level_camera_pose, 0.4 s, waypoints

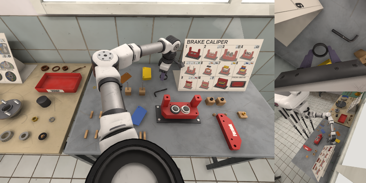R 171 554 561, 0 100 1, -47 1 -88, 49. Base. Head -3 52. Camera 604, 0 79 62, 100 0 0
R543638390500600501453501412049 B500500500 E500500

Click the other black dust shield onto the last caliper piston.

R554624352500600501484501401036
